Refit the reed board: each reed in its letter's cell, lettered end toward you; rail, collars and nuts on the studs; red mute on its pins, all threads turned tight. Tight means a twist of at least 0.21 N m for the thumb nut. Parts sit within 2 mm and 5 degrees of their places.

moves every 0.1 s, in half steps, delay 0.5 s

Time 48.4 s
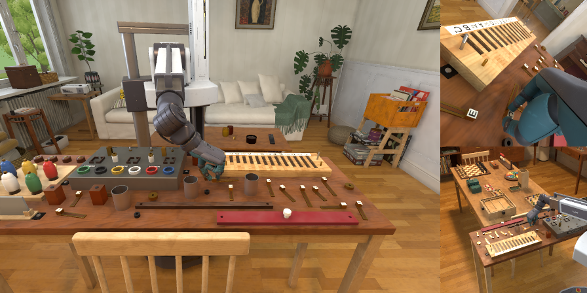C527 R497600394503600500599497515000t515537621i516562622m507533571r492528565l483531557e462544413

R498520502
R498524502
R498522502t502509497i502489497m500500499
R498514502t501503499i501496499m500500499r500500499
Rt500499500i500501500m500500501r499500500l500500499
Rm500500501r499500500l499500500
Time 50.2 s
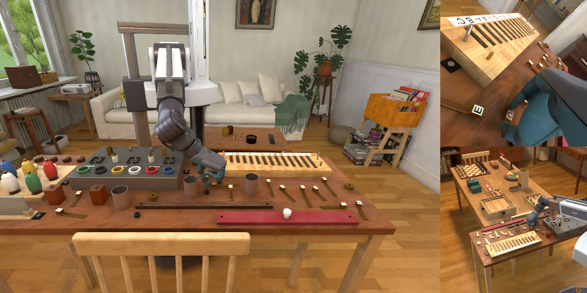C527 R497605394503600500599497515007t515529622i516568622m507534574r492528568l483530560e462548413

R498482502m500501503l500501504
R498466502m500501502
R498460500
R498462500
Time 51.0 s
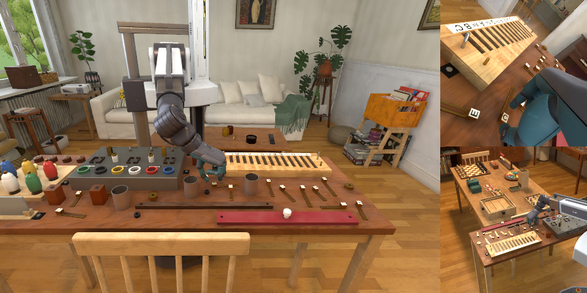C527 R497600394503600500599497515011t515526621i515569623m506536587r492531578l482532570e462545413

R500480500500494500500
R500500500
R500522500
R500520500
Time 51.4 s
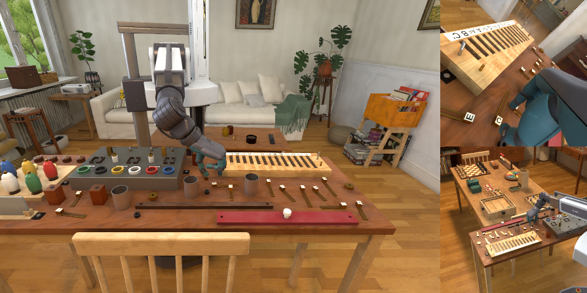C527 R497596394503600500599497515011t515526621i515569623m506536587r492531578l482532570e462541414

R498508502
hold
hold
R500520502
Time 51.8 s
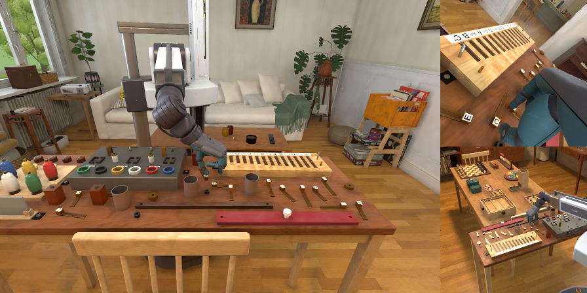C527 R497595394503600500598497517011t515526621i515569623m506536587r492531578l482532570e462539413

R502540504500502500500
R502542502
R500536502500502500500
R498520502
hold
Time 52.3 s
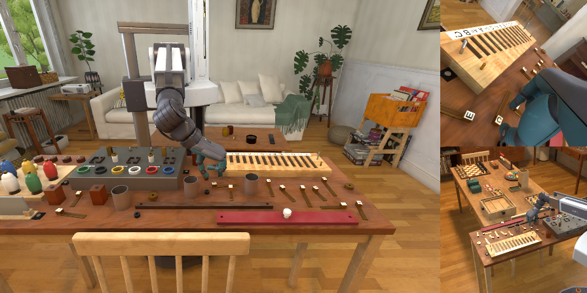C527 R497597394503600500598497517011t515526621i515569623m506536587r492531578l482532570e462541412

hold
Rt500501501i500496500
Rt500504500i501493499
Rt500504500
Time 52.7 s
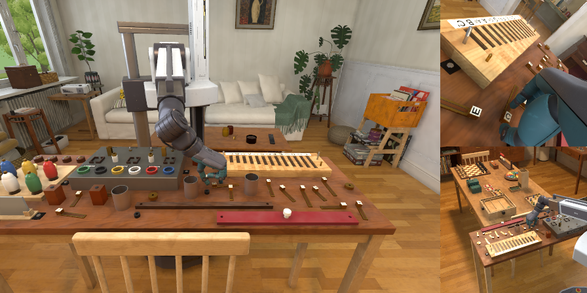C527 R498605394503600501599497516011t515526621i515569623m506536587r492531578l482532570e463548412

Rt500505500
Rt500504500i500501500
Rt500504500
Rt500504500
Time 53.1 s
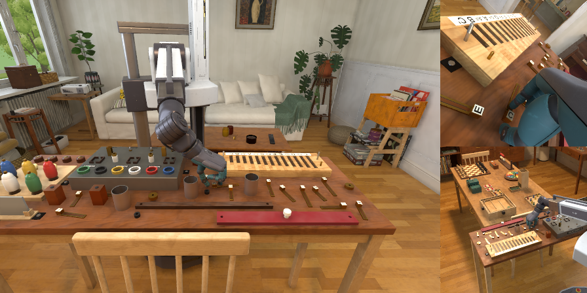C527 R498605394503600501599497516010t515527622i515567623m506536587r492531578l482532570e462549413

Rt500504500
Rt500504500i500501500
Rt500504500i499506501
Rt500504500
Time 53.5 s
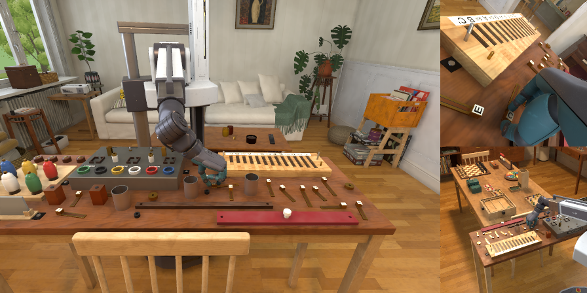C527 R498605394503600501599497516003t515532622i516563622m506536587r492531578l482532570e462549413

Rt499504500
Rt500504500
Rt500504500
Rt500505500
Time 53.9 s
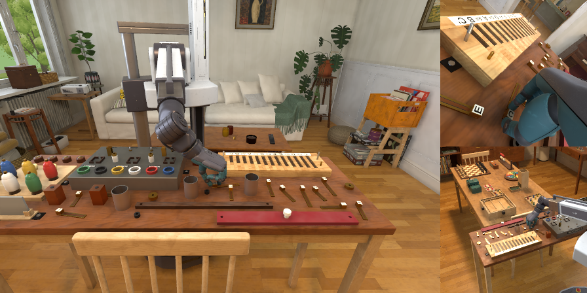C527 R498605394503600501599497516000t515536622i516565622m506536587r492531578l482532570e462549413

Rt500503498i500493499
Rt501509496i502487498m500499497r500500497l500500499
Rt500504499i501495499m500499500r500500499l500500501
Rt500506498i500497500m500499499
Rt501512495i501492499m500498497r500499497l501499498
Rt502517492i502485497m500498496r500499496l501499496
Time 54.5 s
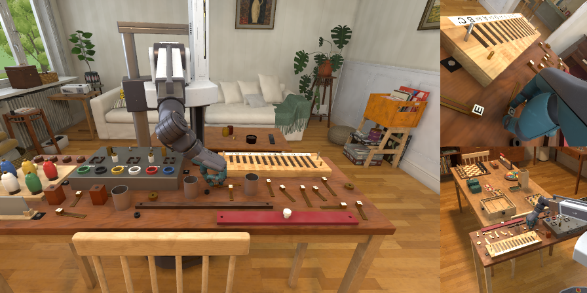C527 R498605394503600501599497516000t515540623i515570623m506537587r492531578l482532570e462549413

Rm501498496l502499496
Rt501516493i502485497m501498496r500499496l502500496
Rm500498496r500499496l502500496
Rm500498496r500499496l501499496
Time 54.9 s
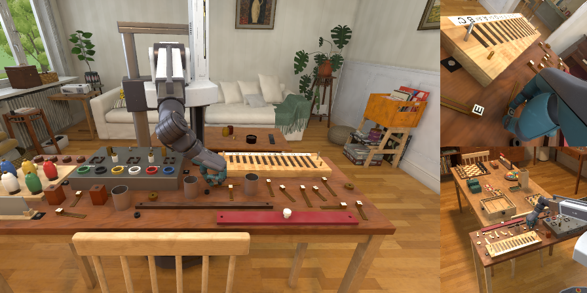C527 R498605394503600501599497516000t515540623i515567623m506536587r492531578l482532570e462549413

R500496502t501516494m500498496r500499496l500499496
R500476502m500499496r500499496l500499496
R502450502t501516493i502487497m500499496r500499496
R516424505500508500500m500499496r500499496l501501498
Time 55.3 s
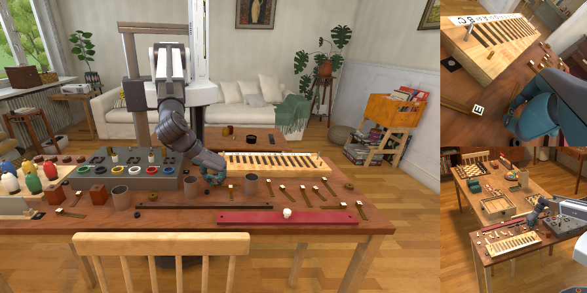C527 R498605394503600501599497516000t516541622i515566623m507536584r492530573l483531565e462549413

R537416513498520500500t502518492m501499496r500500496
R572442528496538500500t502516493i502486497m501499496l500501499
R603478539494552498500
R617498542494558499500i502485497m500499496r500500497
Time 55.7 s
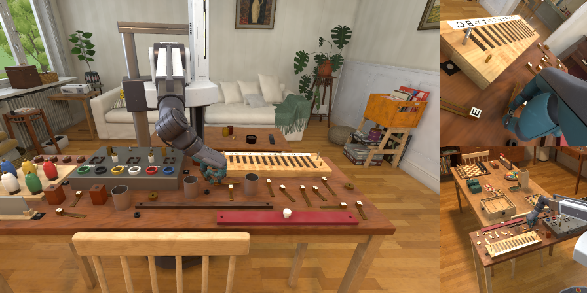C527 R498602394503600501599497516000t516540623i516565623m506535581r492529569l483530559e463547413

R621502542494560499500
R623502545492562499500t501515494m500499496
R621502546492562501500t501515494m500499496
R618502554492562501500
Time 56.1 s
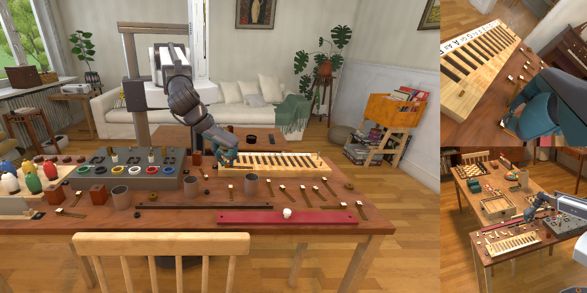C527 R509588398503600498600497496000t516542622i516566623m507534577r492528566l483531557e469534421

R615500562490562499500m500499496r499501498
R615500570488562499500
R613500570488562501500
R613500566490564503500
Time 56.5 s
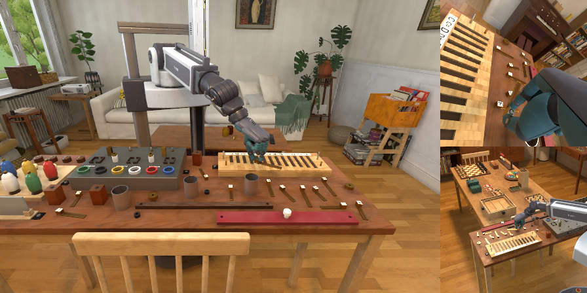C527 R535588407499600494588498453000t516541622i516566623m507534574r492528564l483531557e490534441

R611500562492564503500
R610500557494562503500
R600506551494556503500
R564522531498536504500
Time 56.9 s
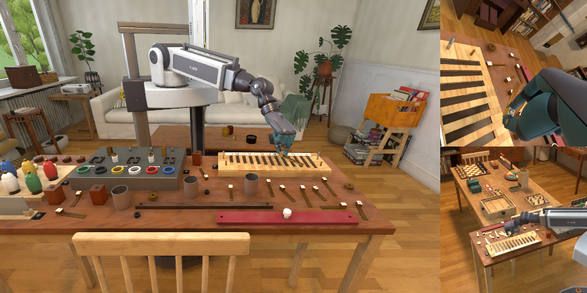C527 R559588420494599489558494419000t516541622i516565623m507533571r492529564l483531557e517535461

R525538514500516502500
R502528504
hold
hold
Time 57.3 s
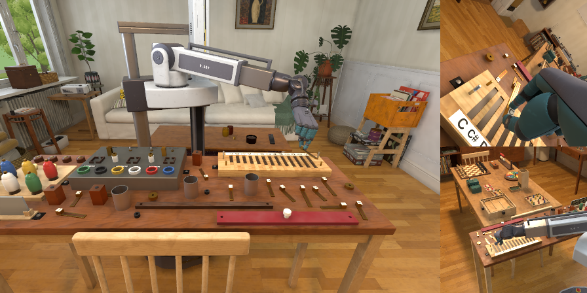C527 R582588433485598488516490402000t516541622i516565623m507533570r492529564l483531556e552536477

hold
hold
hold
hold
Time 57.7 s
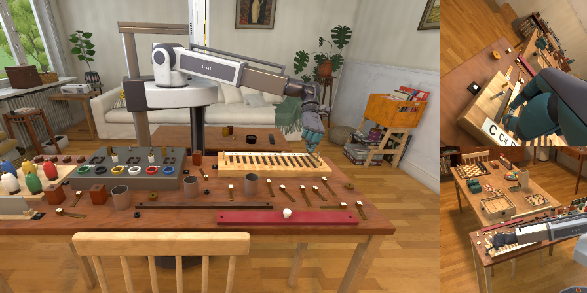C527 R588594436482598489505489401000t516541622i516565623m507533570r492529564l483531556e567542480

R496500500
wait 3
R496476502t503516493
R488454497500494498500
R452462478502474496500
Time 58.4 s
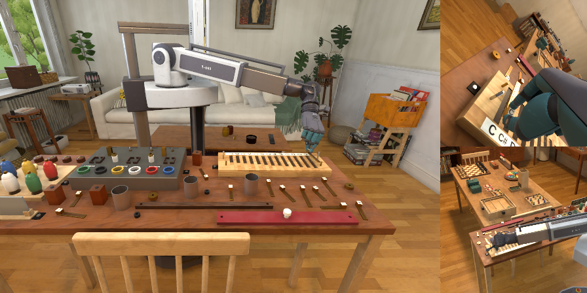C527 R588594436483598489505490401000t516541622i516565623m507533570r492529564l483531556e566542480

R413484459504454494500
R390496449504442494500
R384498444504438494500
R387500440506438495500
R389500438508440497500
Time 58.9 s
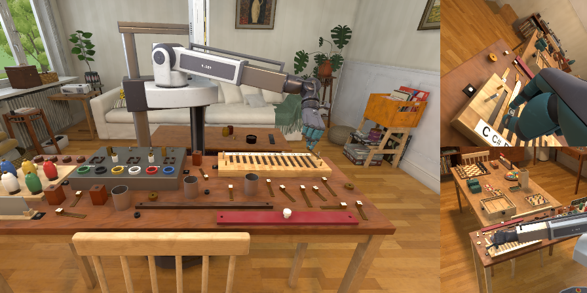C527 R587589436483598489507490401000t516541622i516565623m507533570r492529564l483531556e565538479

R389500436508440497500
R389498438508440499500
R386498446506438499500
R383500454504438496500
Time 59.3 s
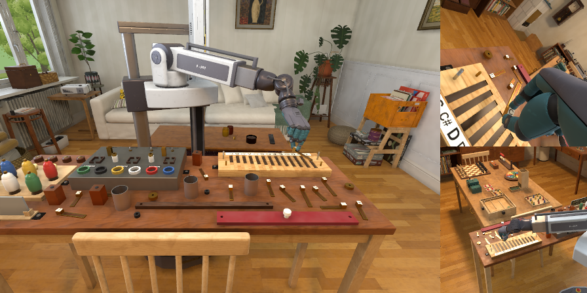C527 R567587425491599488544493411000t517541622i516565623m507533570r492529564l483531556e532534469

R383500462504440496500
R382500466506440499500
R383502464506440501500
R387506462506440501500
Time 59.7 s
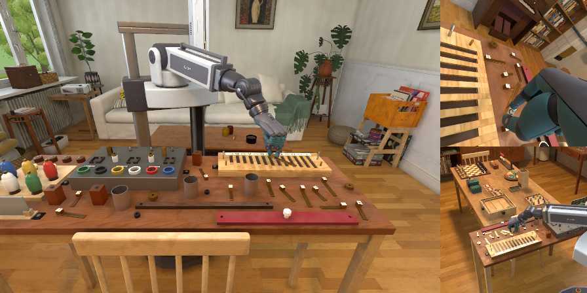C527 R544587411498600492578497438000t517541622i516565623m507533570r492529564l483531556e503533451

R406532468506450502500
R434558478506464502500
R465564491504480502500
R488554499
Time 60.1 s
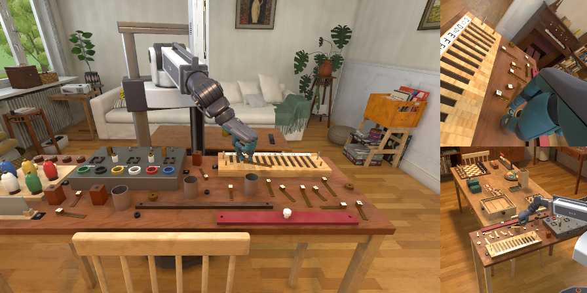C527 R519586401503600495597496478000t517541622i516565623m507533570r492529564l483531556e478533432

R498532504
hold
R500502502
hold
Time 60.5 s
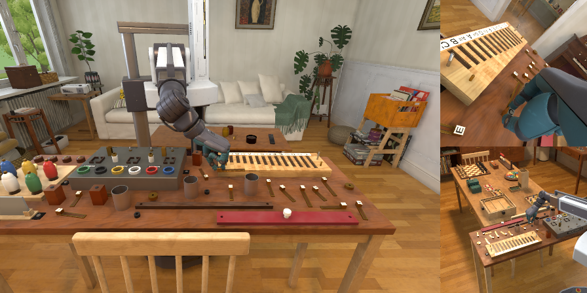C527 R499592394505600500599495513000t517541622i516565623m507533570r492529564l483531556e463538415

hold
hold
R500510502
R500520502t501515493
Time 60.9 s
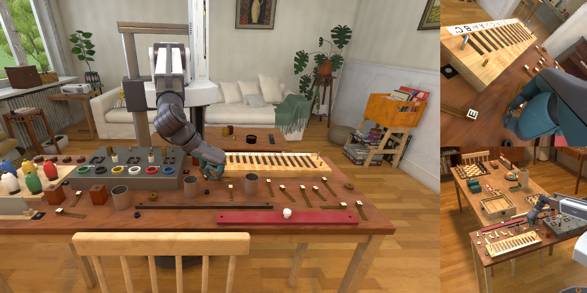C527 R497600394504600501599496516000t517541622i516565623m507533570r492529564l483531556e462544413

R500524502
R500522502t501512495i501490498r500500499
R498514502t500504499i500497500l501500500
Rt500499500i500501500r499500500l499500500
Rr499500500l499500500
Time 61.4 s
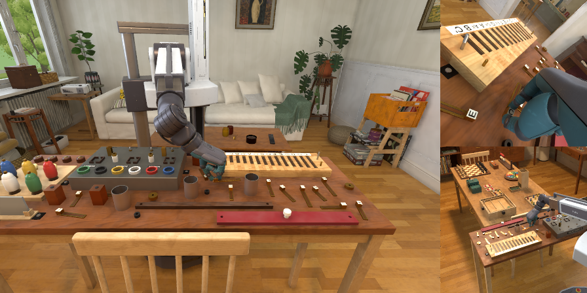C527 R498601394504600501599496516000t517541622i516565623m507533570r492529564l483531556e462545413

Rt500499500i500501500r500500499l500500501
Ri500501500r501500500l501500500
Rt500497500i500503500
Rt500491499i500507500m500500504r500500503l500500502
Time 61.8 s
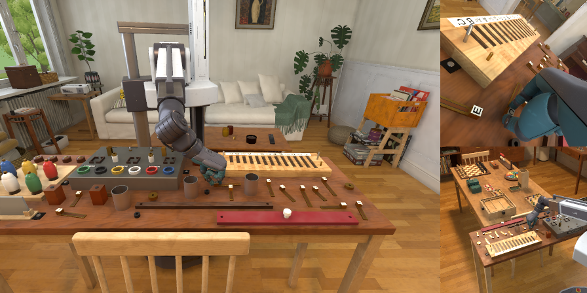C527 R498605394504600501599496516000t516541622i515566623m507533570r492529564l483531556e462548412

Rt499488499m500501507l501499506
Ri499504500m500502512r499501509l500500510
Ri499500500m500502508l500501510
Ri500498500m499502506
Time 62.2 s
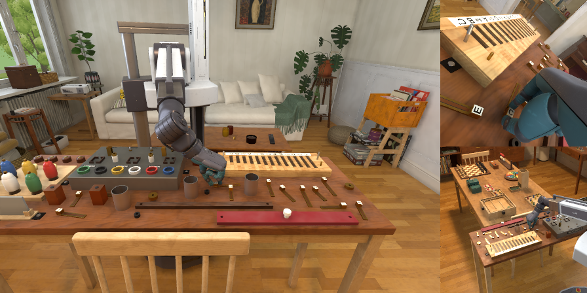C527 R498605394504600501599496516000t516538623i516567623m507533570r492529564l482531556e462548412

Ri500497500m499502504r500501503l500502505
Ri500497500r500501503
Ri500497500m500501503
Rm500501502r500501502l500500502
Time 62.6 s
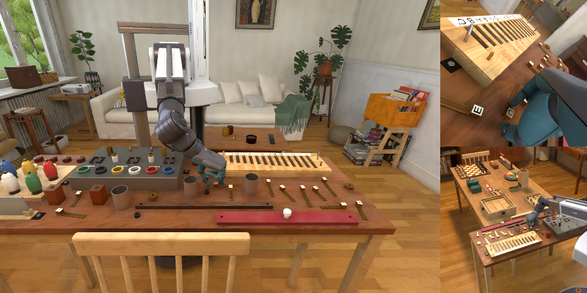C527 R498605394504600501599496516010t516528622i515574623m507533576r492529569l483530561e462548412

Rm500501502
R500498502m500500502
R498482502
R498466500m500500501
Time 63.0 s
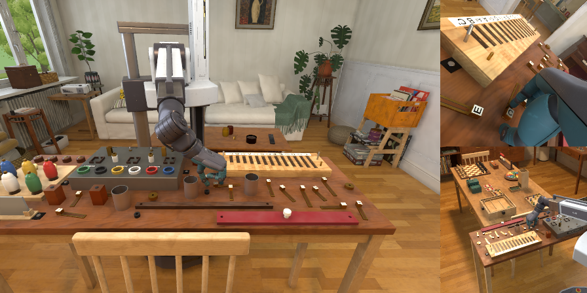C527 R498605394504600501599496516012t515526622i515571623m506536583r492530576l482532568e462548412

R498460500
R498462502
R498478502
hold
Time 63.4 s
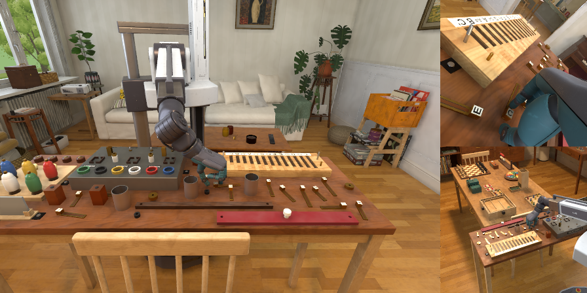C527 R498604394504600501599496516012t515526622i515569623m506536586r492531578l482532570e462548413

hold
hold
R498500502
hold
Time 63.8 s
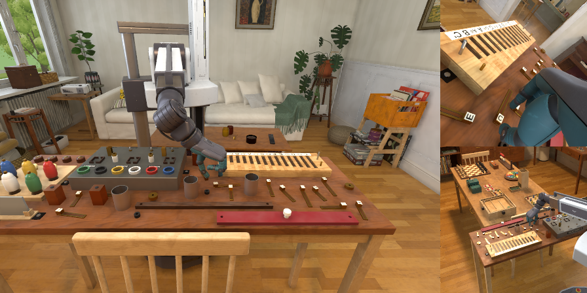C527 R498596394504600501599496516012t515526622i515569623m506536587r492531578l482532570e462542413

R500494502500502500500
R506482502
R506488502500502500500
R502512502500502500500
R500524502
hold
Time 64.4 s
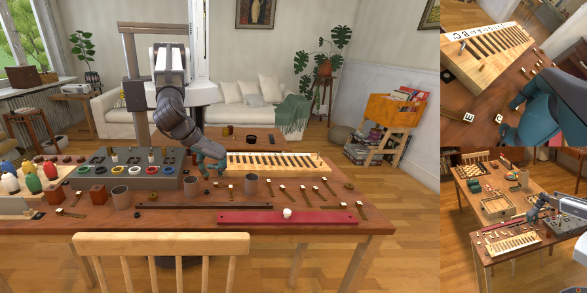C527 R497596394504600501599496516012t515526622i515569623m506536587r492531578l482532570e462541413

R498504502
hold
hold
R500520502
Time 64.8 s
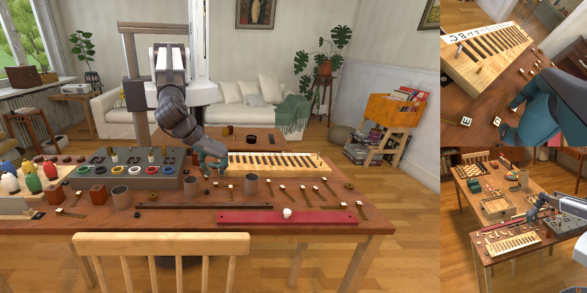C527 R499596394503600501599497514012t515526622i515569623m506536587r492531578l482532570e463540413

R500538502500502500500
R500542502
R500536502
R500520502
hold
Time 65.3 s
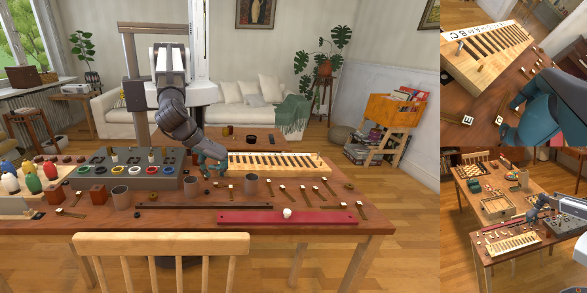C527 R499597394503600501599496514012t515526622i515569623m506536587r492531578l482532570e463541413

hold
Rt500501500i500496499
Rt500504500i501493499
Ri500495499
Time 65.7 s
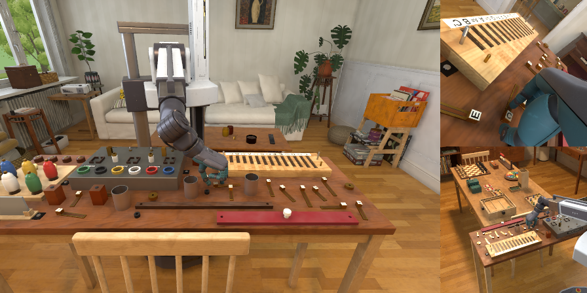C527 R499605394503600501599496513012t515526622i515569623m506536587r492531578l482532570e463548413

Rt500504500i499500500
Rt500504500i500502500
hold
Rt500504500
Rt500504500i500501500
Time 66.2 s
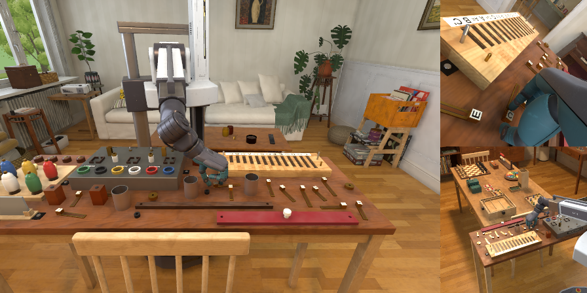C527 R499605394503600501599496513007t515528622i516564622m506536587r492531578l482532570e463549413

Ri499502500
Rt499503500
Rt499503500
Rt500503500i500502501
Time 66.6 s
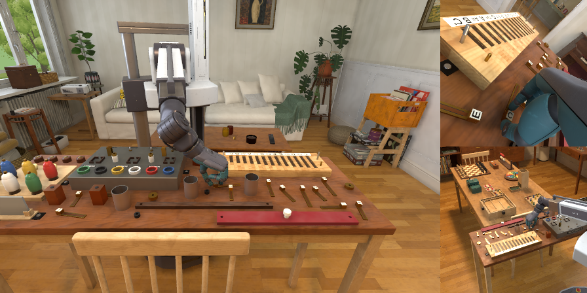C527 R499605394503600501599497513004t515532622i516565622m506536587r492531578l482532570e463549413

Rt500503500i500506501
Rt500503500
Rt500503500
Rt500503500
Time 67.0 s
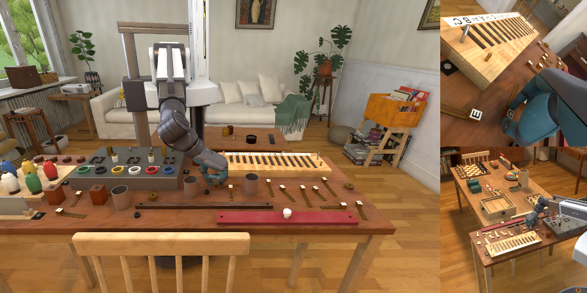C527 R499605394503600501599497513001t515536622i515567622m506537587r492531578l482532570e463549413

Rt500504500
hold
Rt500504500
Rt500504498i500490499m500499498r500499498l501500499
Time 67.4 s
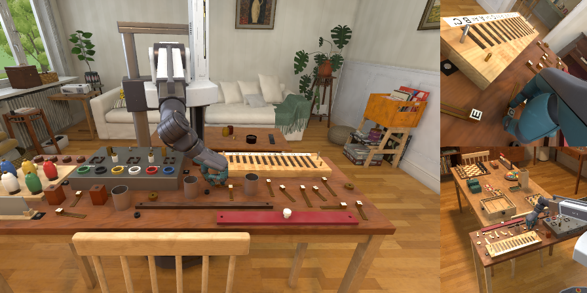C527 R499605394503600501599497513000t515539622i515572623m506537587r492531578l482532570e463549413

Rt500501499i500494499m500499500r499500500l501501501
Rt500503499i501492499m500499500
Rt500505498i500496500m500499500l500500501
Rt501512495i501491499m500498496r500499496l501499498
Rt502517492i502486497l502499496
Ri502485497m500498496r501499496
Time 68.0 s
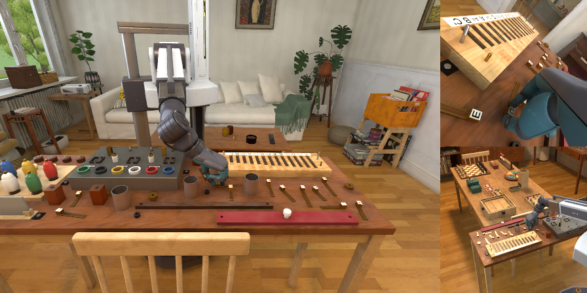C527 R499605394503600501599497513000t515541622i515569623m506537587r492531578l482532570e463549413

Ri502485497m501498496r501499496l502500496
Rm501498496r500499496l501499496
Rm500498496r500499496
Ri502487497m500498496r500499496l501499496
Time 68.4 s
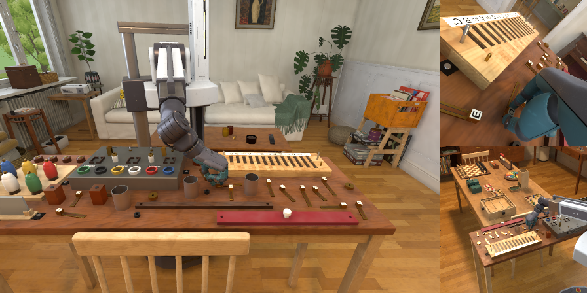C527 R499605394503600501599497513000t516541622i515566623m506536586r491531577l482532569e463549413

Rt501516493m500498496r500499496l501500496
R498498502m500499496r500499496
R498476502t501516493m500499496r500499496l501500498
R502450502i502486497m500499496r500499496l500500498
R516424505498508500500m500499496r500500496
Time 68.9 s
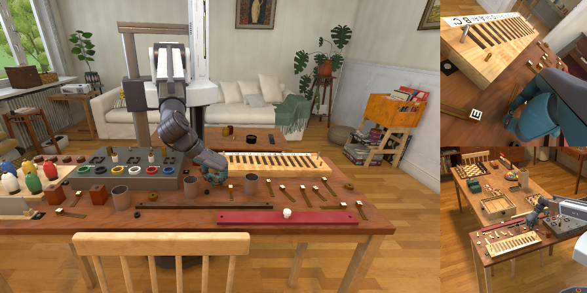C527 R499605394503600501599496513000t516540622i515565623m506535582r492530572l483530563e463549413

R535416513498518500500m501499496l500501499
R570442526496536500500
R601478539496552500500m500499496r500500497
R617498542494558499500
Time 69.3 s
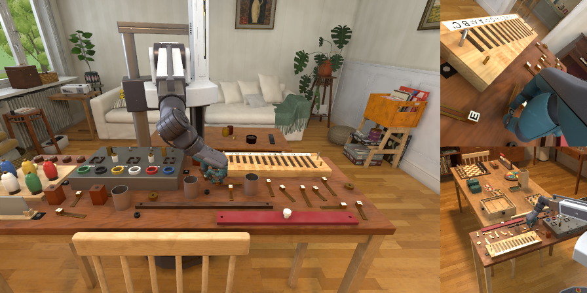C527 R499602394503600501599497513000t516541622i515566623m506534579r492528568l484530559e463547414

R621502542492560499500m500499496
R619502544492560499500t502515494m500499496r500501498
R618502548492562499500
R618502554492562499500
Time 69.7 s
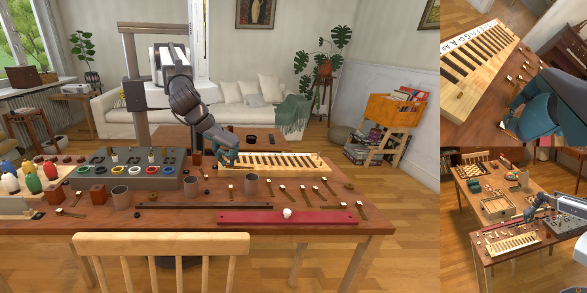C527 R510588398503600498600497494000t515541621i515566623m507534576r492528565l483531557e469534421

R615500562490562499500
R613500568490562501500
R611500568490562501500
R609500563490562501500
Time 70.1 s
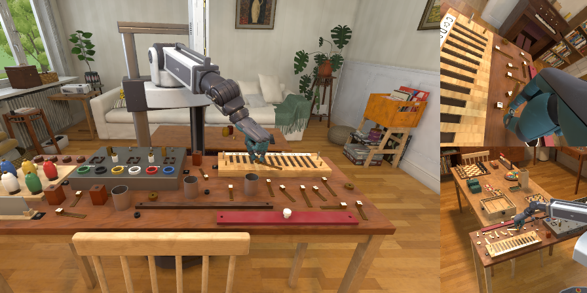C527 R535588407499600494588498452000t515542621i515566623m507533572r492529564l483531557e490534442

R609500559490562503500
R608500557492562503500
R598506550496556504500
R562524531498534502500
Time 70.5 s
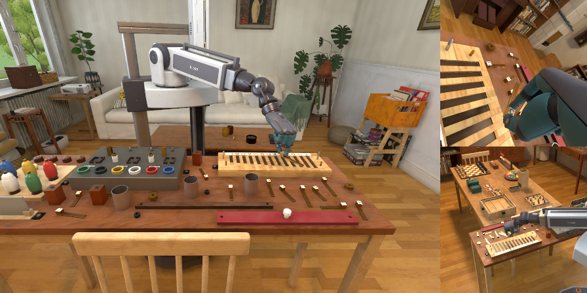C527 R559588420494599489557495418000t515542622i515566623m507533571r492529564l483531557e518534462

R525538514500514502500
R502528504
hold
hold
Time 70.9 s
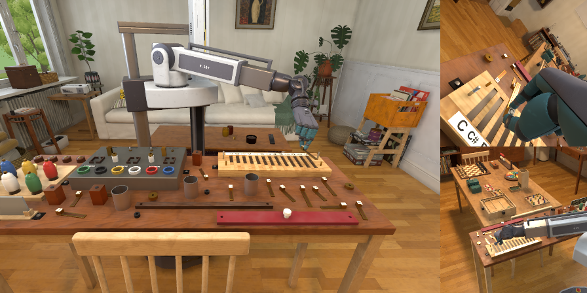C527 R582588433486598487515489402000t515542622i515566623m507533571r493529564l483531557e552537477

hold
R498474500
R490450497500498498500
R457450482502480496500
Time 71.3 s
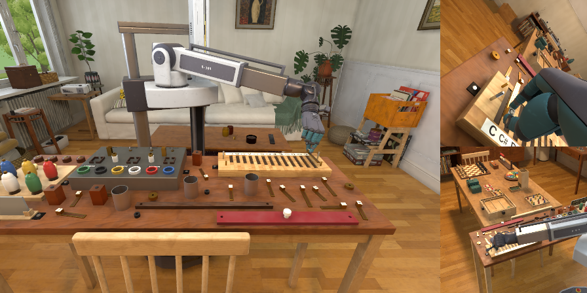C527 R588594436483598488504489401000t515542622i515566623m507533571r493529564l483531557e567542480

R421464463502458496500
R396482449504444494500
R386494444506440495500
R385500438508436495500
R385500436508436497500
